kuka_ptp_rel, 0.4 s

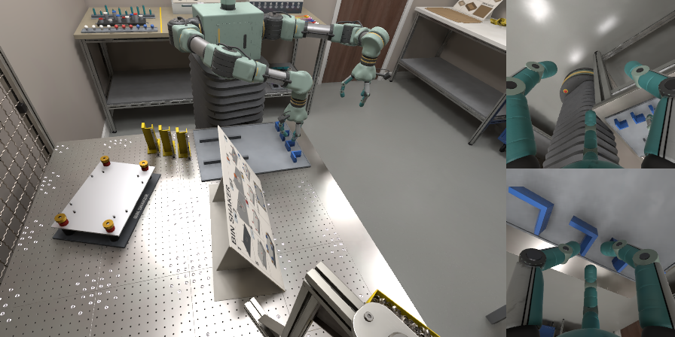R joints 93 -7 -106 69 -108 91 57, 505 113 62, 0 0 -100, -99 16 0, 31, tips 0 -24 147, 20 12 146, -21 12 147. L joints 88 63 -74 93 -138 131 -31, 487 425 178, 0 1 -100, 97 -23 0, 94, tips 0 55 146, 47 -27 147, -47 -27 147. Torso joints 324. Base. Camera 1299 -460 767, -65 33 -69, 40 91 6

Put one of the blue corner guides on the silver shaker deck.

R: PTP_REL {A1 -3.42, A2 -0.58, A3 -1.36, A4 -1.91, A5 -1.33, A6 -2.51, A7 0.29}
R: GRIP(31.2)
L: GRIP(93.3)
